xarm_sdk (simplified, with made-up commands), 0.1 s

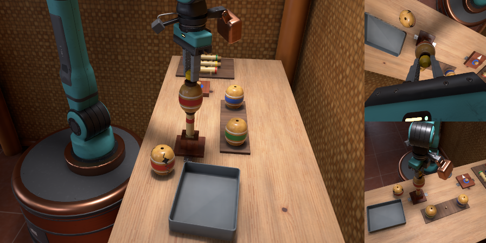R 415 -391 247, 0 0 -100, -35 94 0, 27. Camera 280 -1140 616, 12 82 -56, 99 -15 0
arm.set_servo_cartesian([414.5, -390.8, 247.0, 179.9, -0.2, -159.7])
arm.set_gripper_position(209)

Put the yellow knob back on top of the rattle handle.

arm.set_servo_cartesian([414.3, -390.8, 245.8, 180.0, 0.2, -193.7])
arm.set_gripper_position(0)
